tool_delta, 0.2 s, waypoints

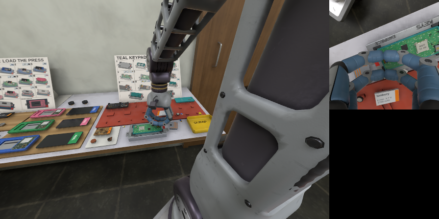R -24 317 363, -3 99 -11, -98 -1 18, 0, tips 18 -7 130, 18 6 130, -18 7 130, -18 -7 130. Base. Head -41 34. Camera 368, 0 56 83, 100 0 0

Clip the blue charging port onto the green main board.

R488501500495503542503t500495500i500504500m500504500r500496500 B500500499
